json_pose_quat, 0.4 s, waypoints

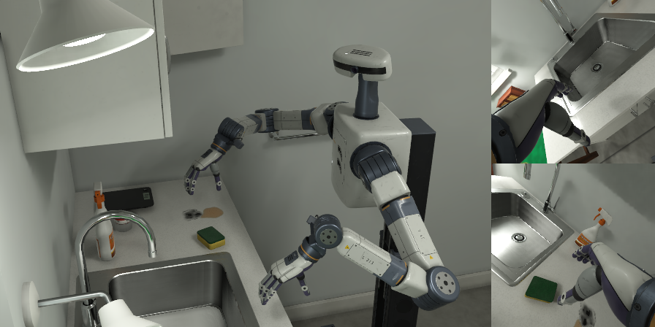R 560 -115 201, 5 16 -99, 93 36 11, 88, tips 15 -5 125, 21 98 126, 4 98 125, -12 99 122, -27 98 105. L 364 402 138, 0 0 -100, -100 0 0, 96, tips 15 12 123, 21 -106 124, 4 -106 125, -13 -107 122, -28 -104 102. Base. Camera 567 1603 1077, -8 -91 -42, -100 9 -2
{"right": {"position": [0.560, -0.115, 0.201], "rotation": [0.025, -0.560, -0.824, -0.082], "gripper": 0.088, "thumb": [0.015, -0.005, 0.125], "index": [0.021, 0.098, 0.126], "middle": [0.004, 0.098, 0.125], "ring": [-0.012, 0.099, 0.122], "little": [-0.027, 0.098, 0.105]}, "left": {"position": [0.364, 0.402, 0.138], "rotation": [0.000, -0.707, 0.707, 0.000], "gripper": 0.096, "thumb": [0.015, 0.012, 0.123], "index": [0.021, -0.106, 0.124], "middle": [0.004, -0.106, 0.125], "ring": [-0.013, -0.107, 0.122], "little": [-0.028, -0.104, 0.102]}, "base": [0.000, 0.000, 0.000]}

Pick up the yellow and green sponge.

{"right": {"position": [0.545, -0.083, 0.106], "rotation": [0.002, -0.501, -0.865, -0.002], "middle": [0.004, 0.099, 0.126], "little": [-0.027, 0.099, 0.105]}}
